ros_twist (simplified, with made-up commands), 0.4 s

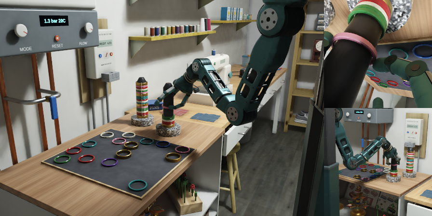R 465 -276 137, 50 14 -86, -33 94 -4, 87, tips 0 -71 152, 1 1 146, -73 42 153. Base. Camera 224 960 523, 21 -93 -30, -98 -22 0

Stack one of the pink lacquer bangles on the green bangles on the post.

twist: {linear: {x: -0.001, y: 0.001, z: -0.084}, angular: {x: 0.00, y: 0.00, z: 0.00}}
gripper: {position: 0.072}
thumb: {thumb_x: 0.000, thumb_y: 0.000, thumb_z: 0.000}
index: {index_x: 0.000, index_y: 0.000, index_z: 0.000}
middle: {middle_x: 0.000, middle_y: 0.000, middle_z: 0.000}
cmd_vel: {linear: {x: 0.000, y: 0.000}, angular: {z: 0.000}}
